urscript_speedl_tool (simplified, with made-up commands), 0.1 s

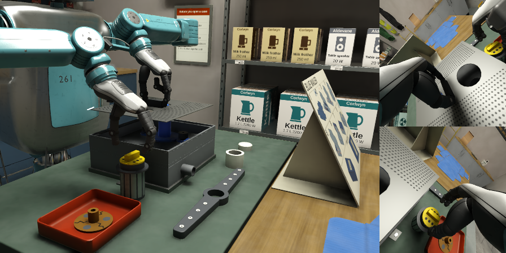R -121 219 659, 0 100 0, 89 0 -46, 68, tips 15 5 124, 23 88 126, 6 88 125. L -86 163 852, 0 100 0, -88 0 47, 30, tips 15 -15 124, 15 -74 125, 7 -45 63. Base. Camera 348, 1 26 96, 100 -3 0

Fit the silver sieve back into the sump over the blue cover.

right: speedl(in_tool([-0.002, 0.001, 0.087, 0.00, 0.00, 0.00]), a=5)
right: rq_move(75)
right: set_thumb([0.000, 0.000, 0.000])
right: set_index([0.000, 0.000, 0.000])
right: set_middle([0.000, 0.000, 0.000])
left: speedl(in_tool([0.000, 0.007, 0.024, 0.00, 0.00, 0.00]), a=5)
left: rq_move(217)
left: set_thumb([0.000, 0.000, 0.000])
left: set_index([0.000, 0.000, 0.000])
left: set_middle([0.000, 0.000, 0.000])
set_base([0.000, 0.000, 0.00])
